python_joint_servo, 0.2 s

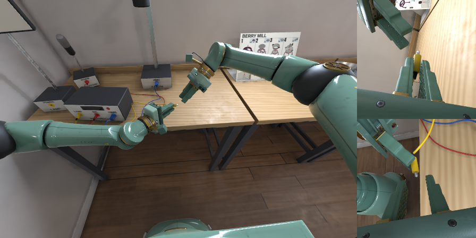R joints 99 25 -96 62 -71 88 -93, 572 -66 152, -21 65 -73, 98 16 -14, 29. L joints 85 35 -109 112 -24 -46 -138, 547 -10 122, 71 -69 -10, -14 0 -99, 11. Torso joints 305. Base. Head -5 48. Camera 158 -7 478, 67 -6 -74, -9 -100 0
right.servo_j([1.734, 0.444, -1.670, 1.090, -1.235, 1.540, -1.626])
right.gripper.move(0.029)
left.servo_j([1.484, 0.604, -1.899, 1.946, -0.425, -0.807, -2.408])
left.gripper.move(0.011)
torso.move(0.305)
base.move(0.000, 0.000, 0.000)
head.move(-0.091, 0.839)

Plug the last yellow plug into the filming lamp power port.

right.servo_j([1.763, 0.538, -1.667, 1.166, -1.212, 1.543, -1.611])
left.servo_j([1.462, 0.626, -1.889, 1.971, -0.416, -0.846, -2.401])
left.gripper.move(0.000)
